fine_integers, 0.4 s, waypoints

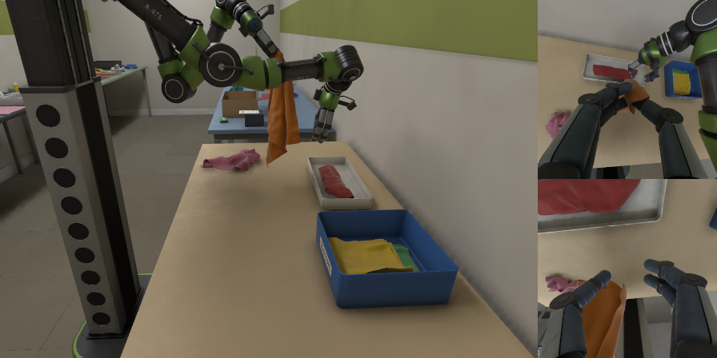R 642 -44 219, -26 0 -96, -3 -100 1, 45, tips 0 -32 146, 12 31 147, -12 30 147. L 518 56 447, 63 -13 -77, -2 -99 15, 0, tips 0 6 145, 12 -2 147, -12 -3 146. Base. Camera 438 -1074 524, 5 91 -40, 100 -5 0
64195,-4428,21910,31071,-463,-4188,4497,0,-3151,14559,1151,3088,14684,-1152,3025,14663,51846,5564,44703,28178,484,9967,0,0,586,14480,1151,-228,14731,-1152,-264,14615,0,0,0

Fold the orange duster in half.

63923,-3289,21736,31079,-475,-4265,4505,0,-3140,14562,1151,3117,14697,-1152,3035,14657,51852,5554,44712,28175,478,9972,0,0,-2124,12803,1151,2157,13340,-1151,1754,13494,1,-3,2
